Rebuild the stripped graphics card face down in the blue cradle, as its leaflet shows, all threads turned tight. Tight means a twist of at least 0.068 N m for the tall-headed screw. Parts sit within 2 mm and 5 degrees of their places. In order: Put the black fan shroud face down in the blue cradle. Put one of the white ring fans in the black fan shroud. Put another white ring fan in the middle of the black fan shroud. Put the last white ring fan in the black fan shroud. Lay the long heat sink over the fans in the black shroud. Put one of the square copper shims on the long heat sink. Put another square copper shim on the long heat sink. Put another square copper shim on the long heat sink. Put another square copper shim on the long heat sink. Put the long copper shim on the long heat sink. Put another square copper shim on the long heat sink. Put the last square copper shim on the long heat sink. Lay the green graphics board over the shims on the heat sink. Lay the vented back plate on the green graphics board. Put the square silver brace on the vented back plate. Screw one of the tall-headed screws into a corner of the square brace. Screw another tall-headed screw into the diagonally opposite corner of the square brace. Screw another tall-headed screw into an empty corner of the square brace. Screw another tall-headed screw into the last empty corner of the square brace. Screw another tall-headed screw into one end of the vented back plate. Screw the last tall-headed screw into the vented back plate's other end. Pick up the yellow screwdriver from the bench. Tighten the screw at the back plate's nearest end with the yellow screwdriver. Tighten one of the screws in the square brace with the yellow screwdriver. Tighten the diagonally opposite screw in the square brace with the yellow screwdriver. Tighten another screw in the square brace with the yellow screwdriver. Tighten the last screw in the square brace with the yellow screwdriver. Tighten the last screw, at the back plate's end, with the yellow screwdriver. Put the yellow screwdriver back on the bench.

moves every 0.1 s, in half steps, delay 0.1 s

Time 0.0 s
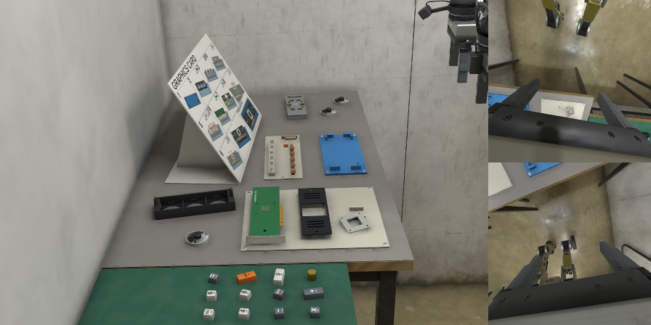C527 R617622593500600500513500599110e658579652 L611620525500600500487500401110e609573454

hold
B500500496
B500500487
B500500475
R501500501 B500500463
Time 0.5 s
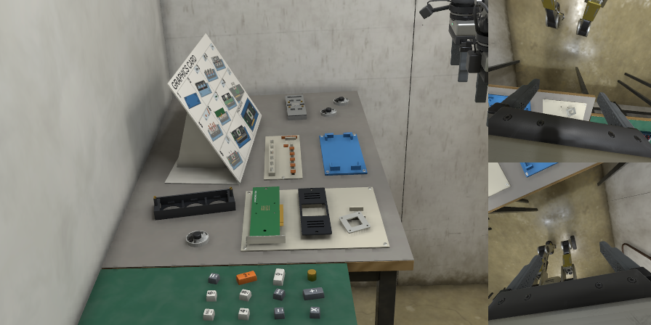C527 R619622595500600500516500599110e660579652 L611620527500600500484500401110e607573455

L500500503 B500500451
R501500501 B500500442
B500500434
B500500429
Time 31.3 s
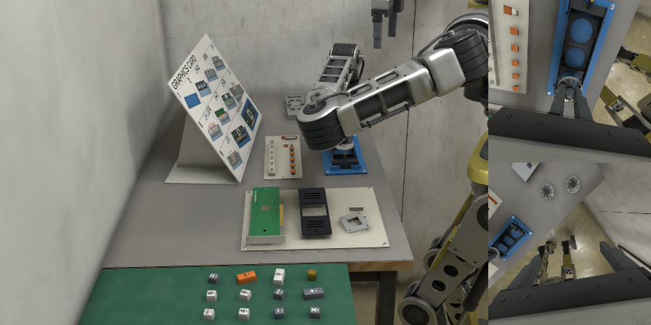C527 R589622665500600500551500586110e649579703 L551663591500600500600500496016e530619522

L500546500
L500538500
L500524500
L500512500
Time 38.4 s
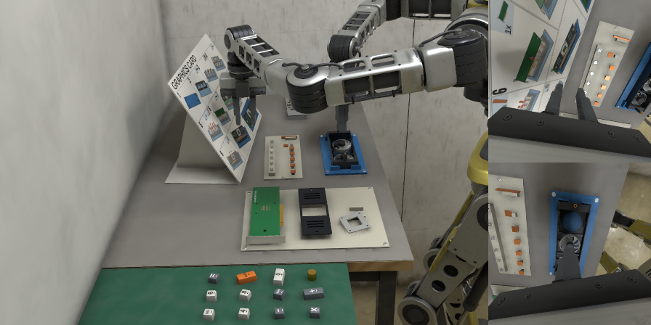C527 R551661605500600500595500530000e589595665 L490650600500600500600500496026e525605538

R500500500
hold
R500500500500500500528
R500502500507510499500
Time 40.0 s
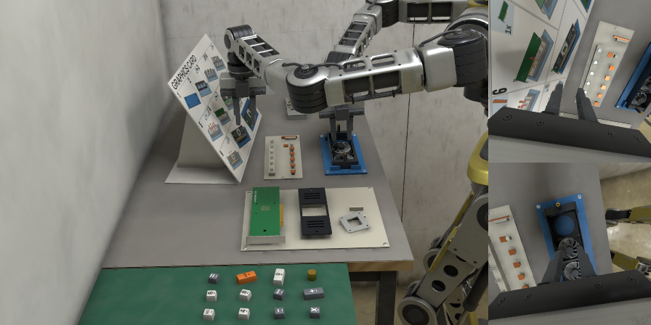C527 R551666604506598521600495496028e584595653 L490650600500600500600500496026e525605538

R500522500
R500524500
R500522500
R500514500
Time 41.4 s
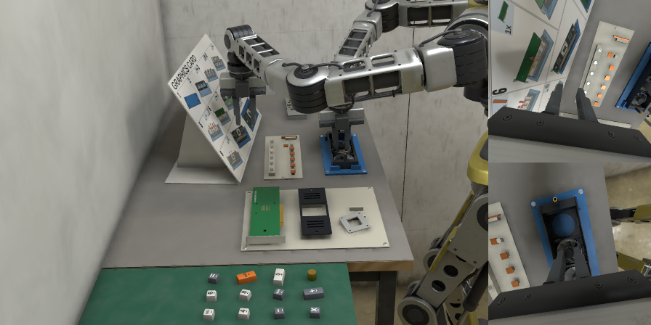C527 R551672605506597522600495495017e584599652 L490650600500600500600500496026e525605538

R500488500493500501500
R501492499489500503500
R500496497487500504500
R500498500487500504500
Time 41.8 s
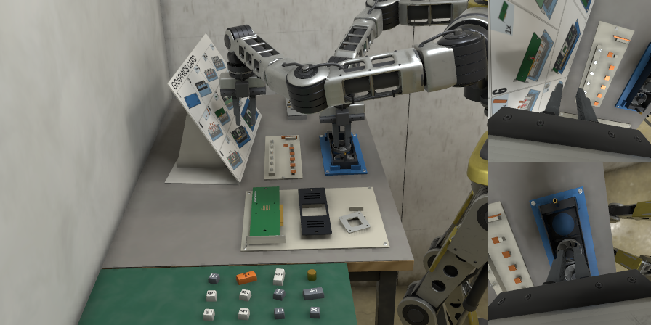C527 R551671604504599515600496495017e585598655 L490650600500600500600500496026e525605538

R500498500487500504500
R500498497484498504500
R501498499484498504500
R500500500489500503500
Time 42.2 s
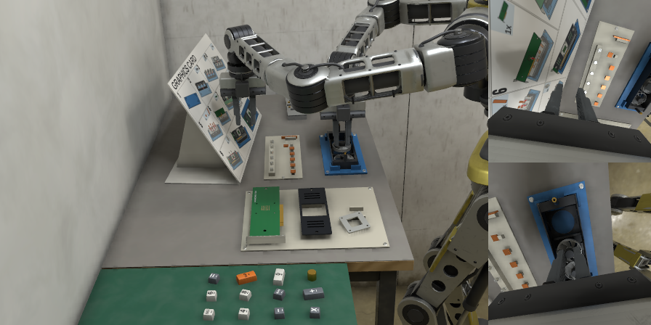C527 R551670604501600504600499496017e587599661 L490650600500600500600500496026e525605538

R500500500493500501500
hold
hold
hold
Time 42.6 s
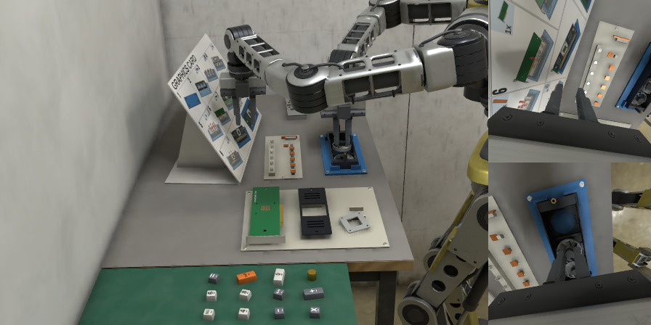C527 R551670604500600500600500496017e588600664 L490650600500600500600500496026e525605538

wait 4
R500500500501500499500
R500500500503500494500
R500500500502500493500
R500500500502502496500
R499500501501502499500
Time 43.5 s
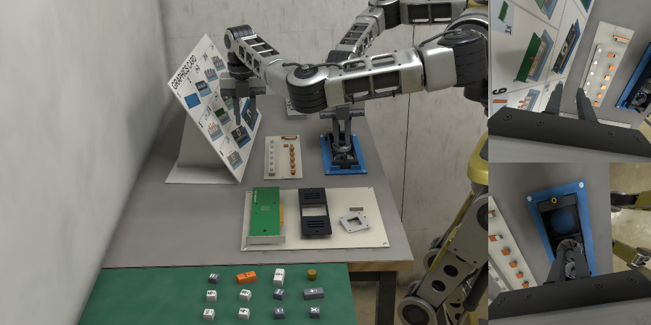C527 R551670604503600501600497496017e588600663 L490650600500600500600500496026e525605538

R499500501501500499500
R500506500
R501512499
R500514500
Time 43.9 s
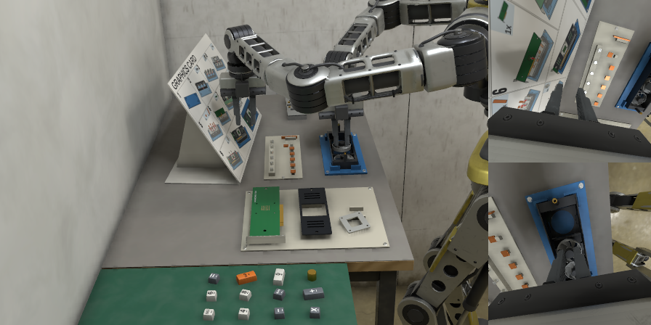C527 R551670604505600502600496496017e587600662 L490650600500600500600500496026e525605538

R500514500
hold
hold
hold
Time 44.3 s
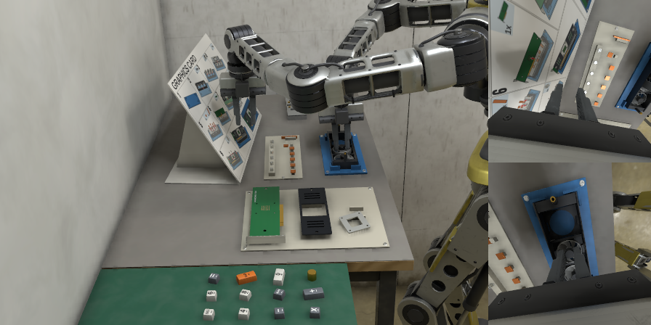C527 R551673604504600502600496496017e587601662 L490650600500600500600500496026e525605538

hold
hold
R500502500500500500510
R500502500500500500509
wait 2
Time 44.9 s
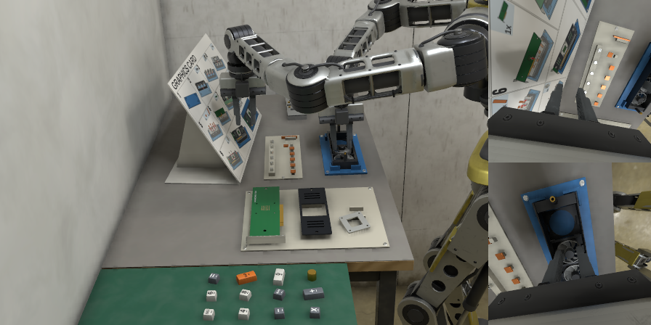C527 R551673604505600502600496496026e587602662 L490650600500600500600500496026e525605538

R500492500
R500476500
R500458508
R502442526
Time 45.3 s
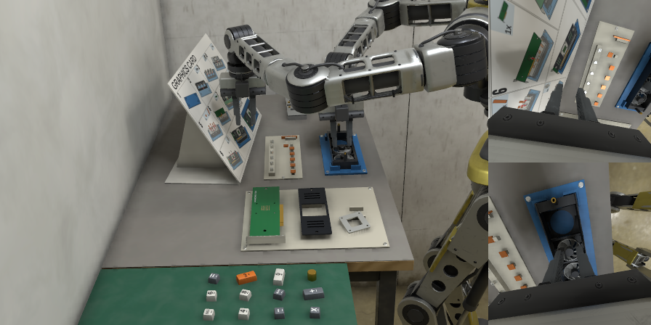C527 R551671604505600502600496496026e587600662 L490650600500600500600500496026e525605538

R507448551
R509474577
R510496595499500501500
R513504601
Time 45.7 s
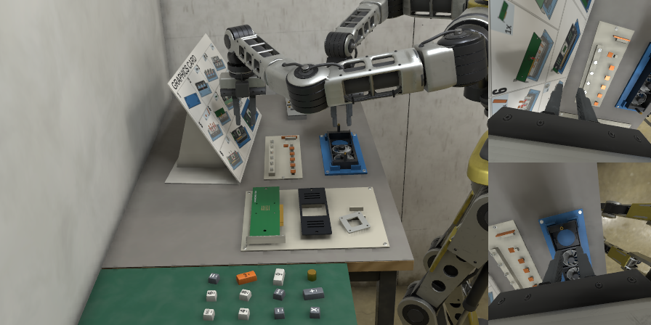C527 R552661615504600502600496496026e592595671 L490650600500600500600500496026e525605538

R513506601
R512506599500500500500
R512504599
R512504599500500503500
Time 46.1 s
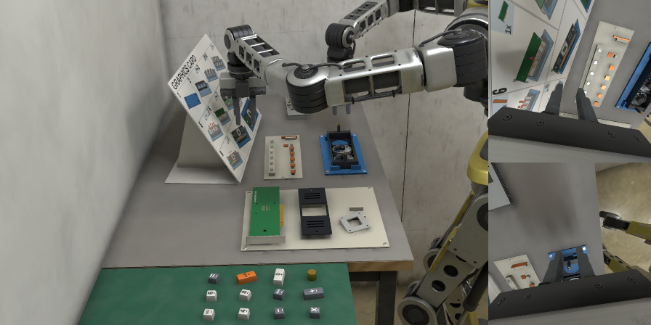C527 R555662639503600501600497496026e604594686 L490650600500600500600500496026e525605538

R512504599
R513506601
R513506601500500500500
R513506598
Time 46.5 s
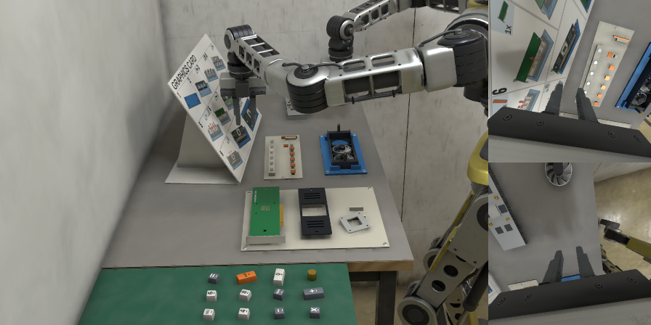C527 R558663659502600501600498496026e617595695 L490650600500600500600500496026e525605538

R512504599e546492522
R512504599500500503500
R511504592
R509504579
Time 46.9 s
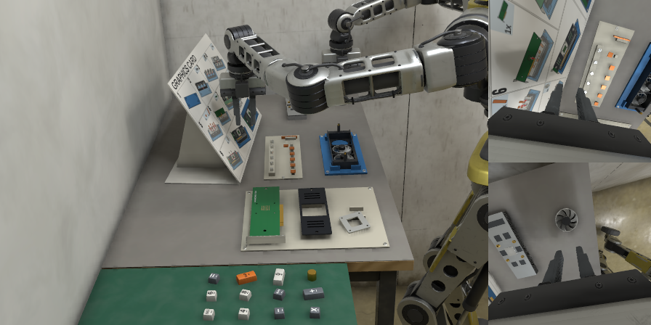C527 R561665683500600500600500496026e628594700 L490650600500600500600500496026e525605538

R507502560
R505502537
R502500520
R500500508
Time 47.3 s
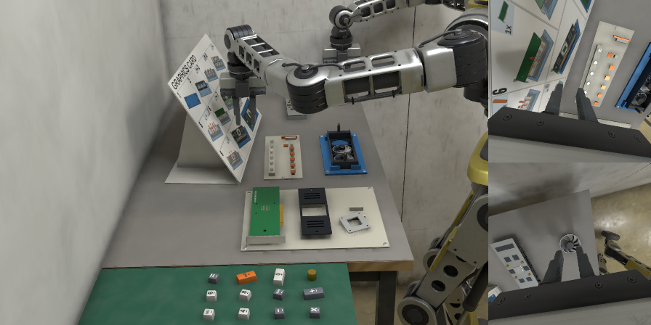C527 R562665694500600500600500496026e632595702 L490650600500600500600500496026e525605538

R500500503
hold
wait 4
R500512497
R502524493
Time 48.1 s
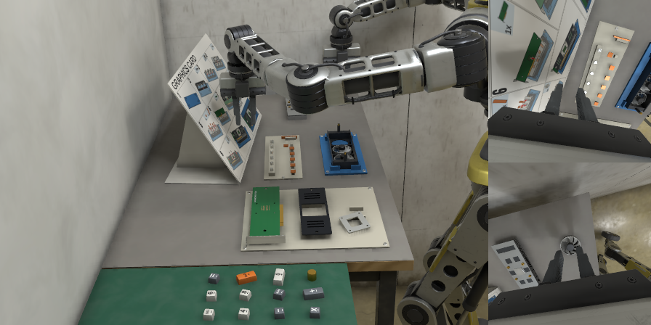C527 R563665695500600500600500496026e633595702 L490650600500600500600500496026e525605538

R502530493
R500528494499500501500
R500526497
R501520501
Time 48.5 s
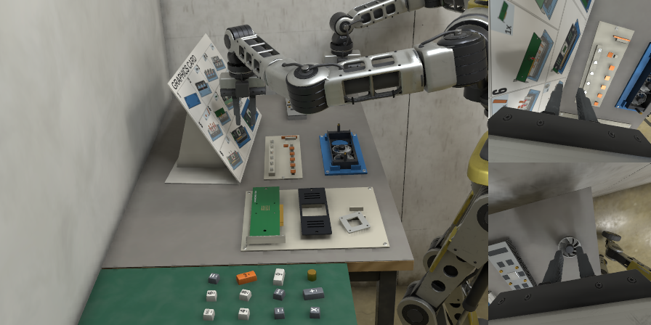C527 R563670694500600500600500496026e632597702 L490650600500600500600500496026e525605538

R501518501
R500516500
hold
hold
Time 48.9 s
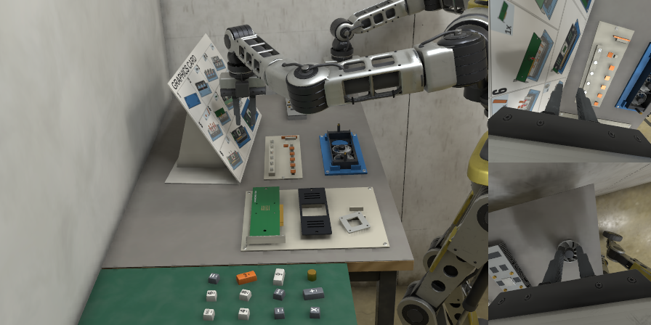C527 R563675694500600500600500496026e632599701 L490650600500600500600500496026e525605538

hold
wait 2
R500500500500500500474
hold
hold
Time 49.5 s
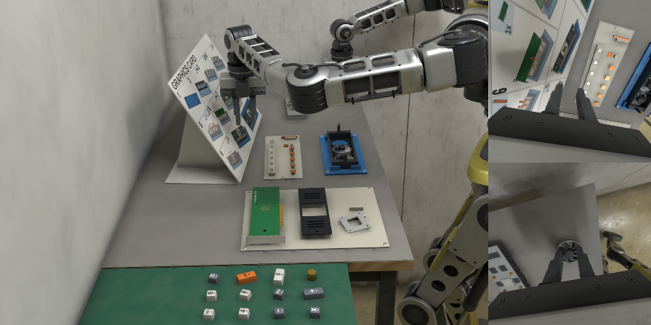C527 R563675694500600500600500496021e632599701 L490650600500600500600500496026e525605538

hold
R500492500
R499476499
R498464480
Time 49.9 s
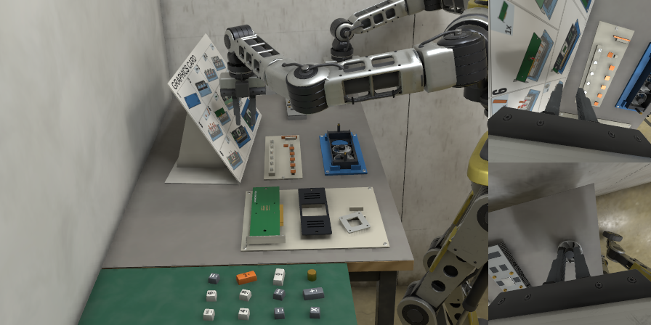C527 R563675694500600500600500496017e632599701 L490650600500600500600500496026e525605538

R493458449
R488464420
R485474403
R485484398e457486483
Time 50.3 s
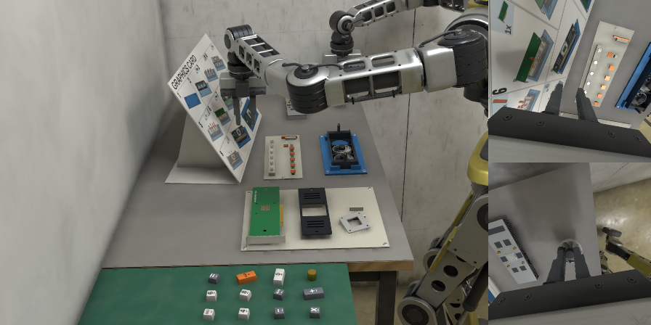C527 R561666684499600500600501496017e630596701 L490650600500600500600500496026e525605538

R485486398
R485486398
R484488396
R484486396
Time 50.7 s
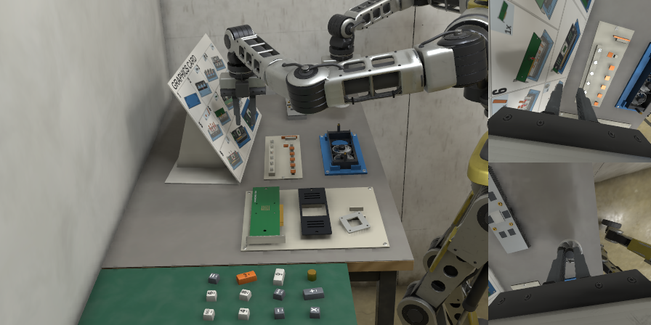C527 R558663661500600500600500496017e620594696 L490650600500600500600500496026e525605538

R485486398
R485488398
R485490398
R487498405
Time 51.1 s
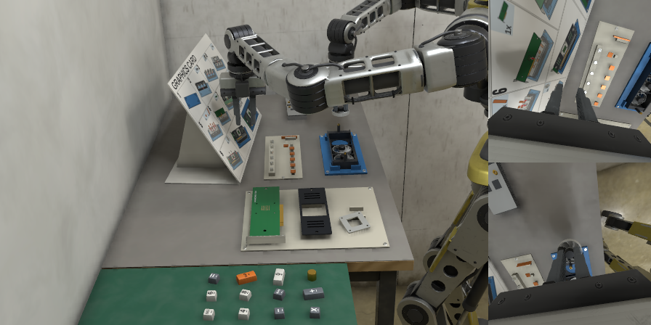C527 R554660636500600500600500496017e607593688 L490650600500600500600500496026e525605538

R488506418
R490510435
R494510459
R496506479
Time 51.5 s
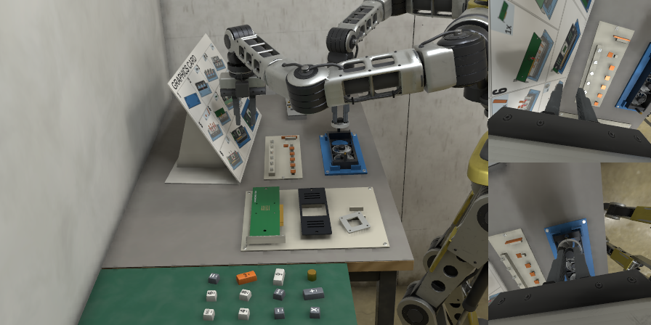C527 R552661619500600500600500496017e596595677 L490650600500600500600500496026e525605538

hold
hold
R501500501
hold
R500500500
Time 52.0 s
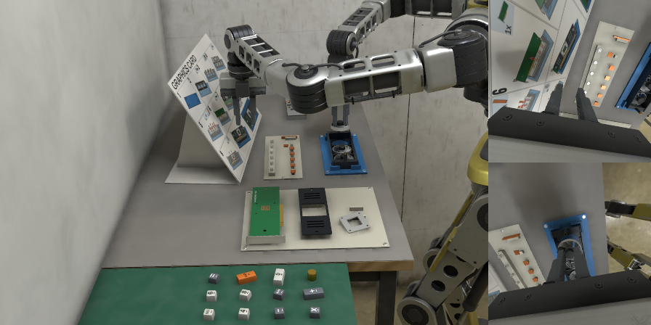C527 R552662618500600500600500496017e595595675 L490650600500600500600500496026e525605538

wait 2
R500514500
R499528499
R499540499
R500546500
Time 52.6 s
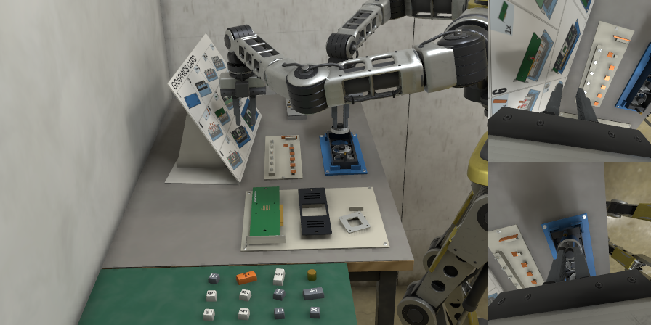C527 R552664618500600500600500496017e594597674 L490650600500600500600500496026e525605538

R500540500
R500526500
R500510500
R500504500
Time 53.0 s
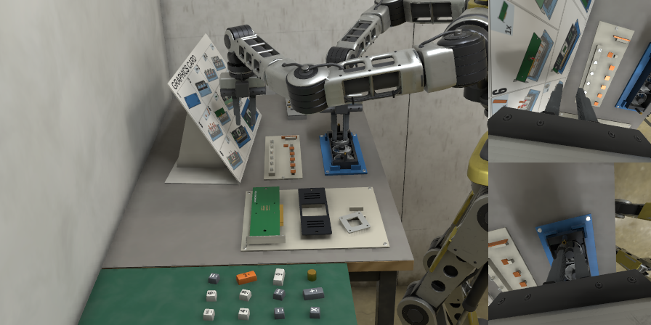C527 R551673618500600500600500496017e594601674 L490650600500600500600500496026e525605538

hold
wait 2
R500500500500500500510
hold
hold
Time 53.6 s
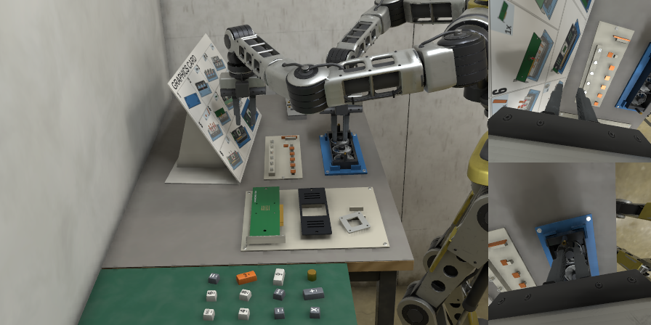C527 R551673618500600500600500496018e594601674 L490650600500600500600500496026e525605538

hold
R500492500
R500476500
R494456511
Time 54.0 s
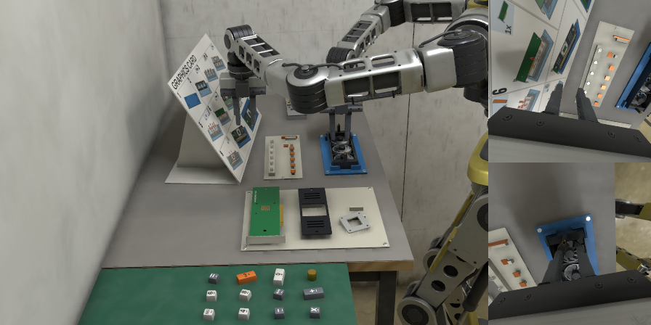C527 R552672618500600500600500496027e594601674 L490650600500600500600500496026e525605538

R487440529
R476450553
R464480578500498500500
R458502595
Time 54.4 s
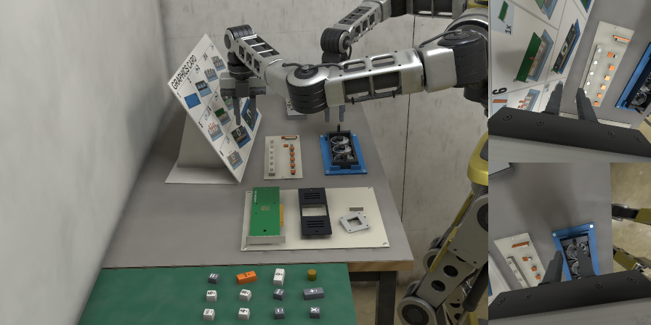C527 R548662626500600500600500496027e596596677 L490650600500600500600500496026e525605538

R455508598500498500500
R457506597500498500500
R457506597
R457508597500498500500
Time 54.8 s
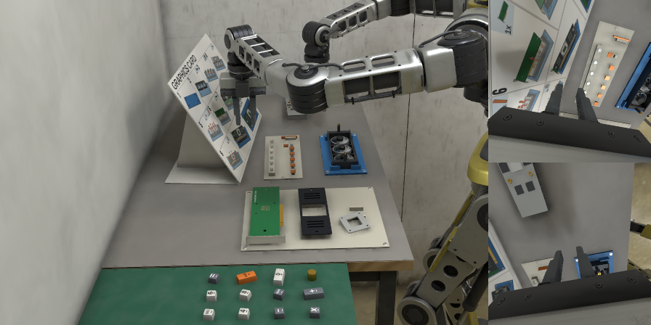C527 R538663648500600499600500498027e600596682 L490650600500600500600500496026e525605538

R457508597
R460506591503498500500
R464506578
R472504560501498501500
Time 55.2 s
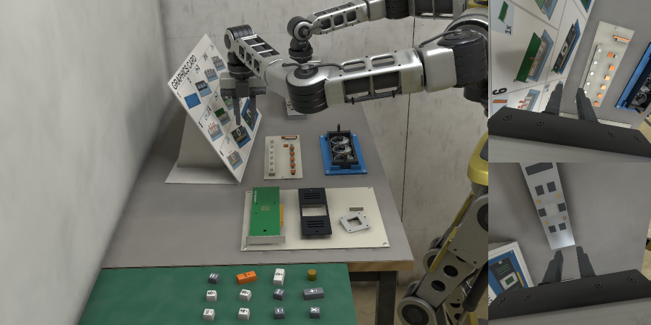C527 R529664668501600500600499499027e600598681 L490650600500600500600500496026e525605538

R481504541
R488502520
R494500506
hold
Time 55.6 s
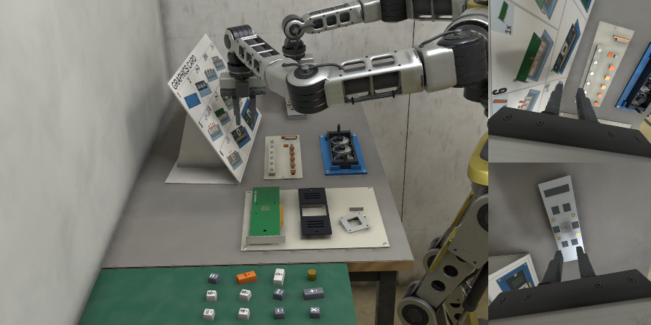C527 R526665676500600500600500500027e597600677 L490650600500600500600500496026e525605538

hold
hold
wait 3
R501512499500500500540
R504524496500500500540
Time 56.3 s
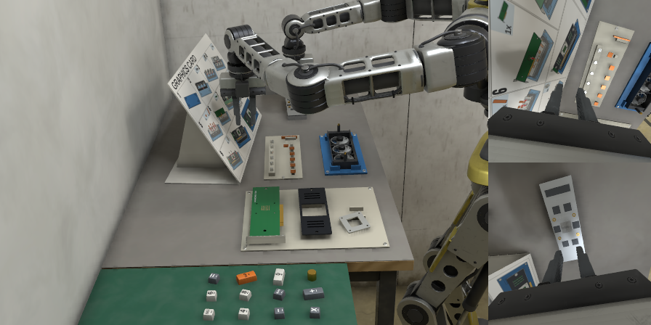C527 R525665675500600500600500500027e597600677 L490650600500600500600500496026e525605538

R504530496500500500540
R503530497500500500516
R500528497
R500526500
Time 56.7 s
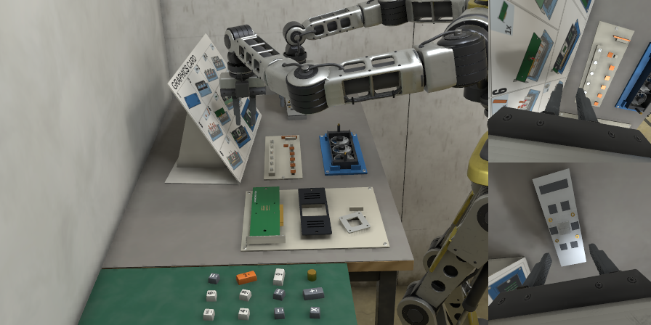C527 R526671675500600500600500500072e597602677 L490650600500600500600500496026e525605538

R500524500
R500520500
R500510500
R500504500
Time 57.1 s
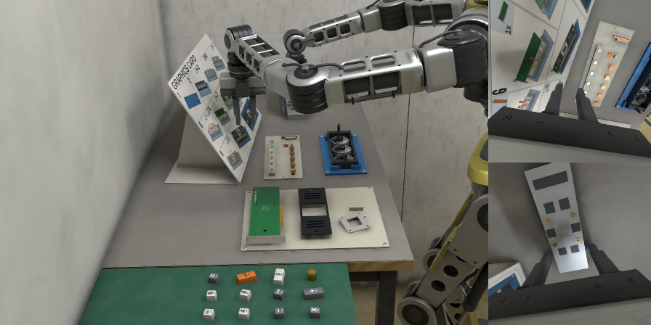C527 R526676675500600500600500500072e597605676 L490650600500600500600500496026e525605538

hold
hold
hold
R500500500500500500460 L500500486
R500498500500500500460 L501500466
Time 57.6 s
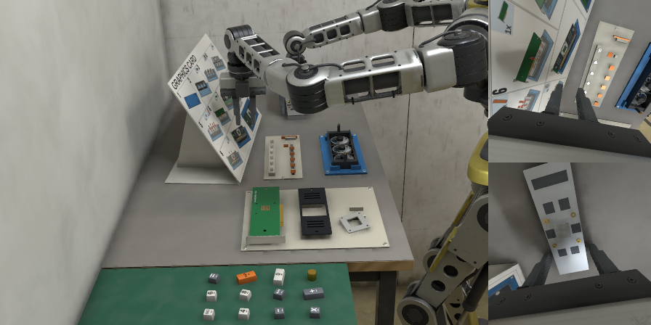C527 R526676675500600500600500500072e596605676 L490650600500600500600500496026e525605538

R500484500500500500460 L499500438
R502470493500500500490 L499500415
R506458469500500500490 L500500401
R510454441500502500490 L500500398
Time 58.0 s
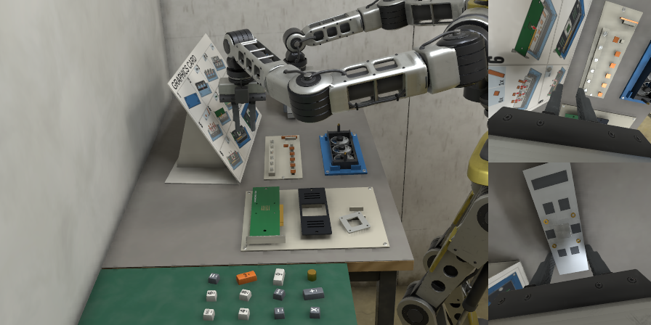C527 R526674674500600500600500500057e597604677 L490650588500600500600500496026e526606526

R515464420e498470504 L501500400
R518478408 L500500401
R518484403 L499502412
R519486401 L500500428
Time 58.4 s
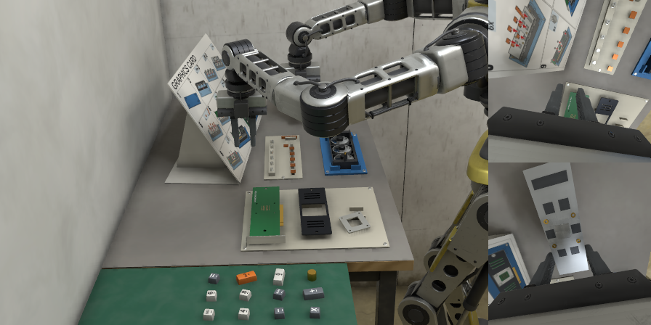C527 R529666658500600500600500499057e597598678 L490650566500600501600500496026e531605507

R518484403 L498500449
R519484404500502500500 L501500469
R518484403 L500500486
R518484403
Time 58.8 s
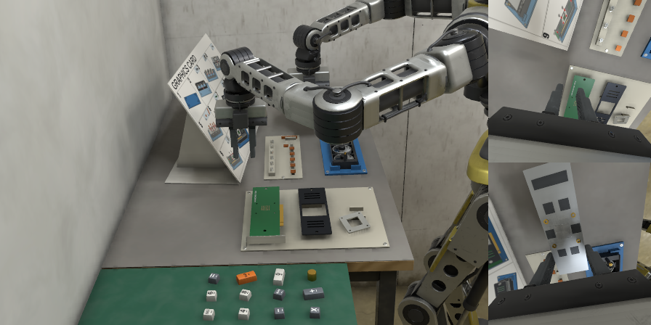C527 R533663637500600500600500498057e594596674 L490650554500600501600500496026e535604498

R519484404
R519486404500502500500
R518488403
R518492406
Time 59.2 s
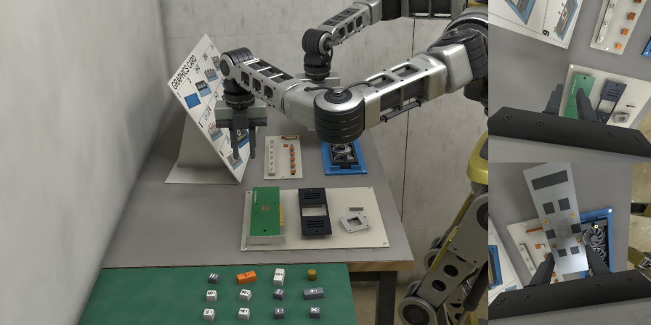C527 R537660615500600500600500497057e589595665 L489650553500600500600500496026e535604498

R515500417
R513506432
R510508455
R506506472
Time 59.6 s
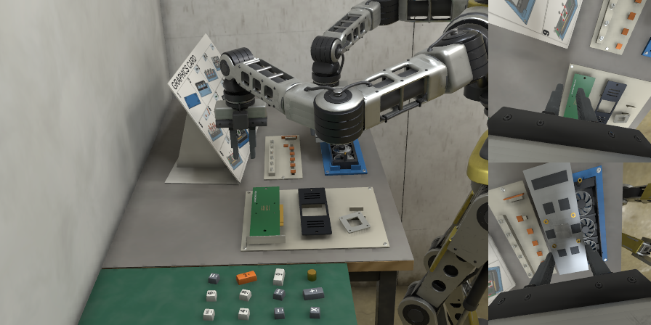C527 R541660597500600500600500497057e584595654 L489650553500600500600500496026e535604498

R502504487
hold
hold
hold
